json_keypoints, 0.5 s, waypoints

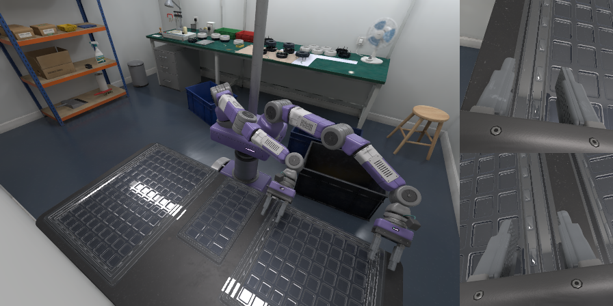R 510 366 47, 83 0 -56, 0 -100 0, 47. L 470 730 46, 83 -1 -56, -1 -100 1, 47. Camera 985 479 742, -65 -40 -65, -54 84 1
{"right": {"points": [410.4, 366.4, 114.1, 509.6, 399.7, 46.7, 509.6, 333.2, 46.6]}, "left": {"points": [371.2, 730.9, 113.0, 470.1, 696.3, 45.7, 470.6, 763.2, 45.3]}}

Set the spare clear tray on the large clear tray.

{"right": {"points": [412.2, 367.2, 91.1, 511.6, 400.7, 24.0, 511.7, 334.2, 23.9]}, "left": {"points": [373.0, 731.2, 90.7, 471.9, 697.3, 22.9, 472.3, 764.4, 23.2]}}
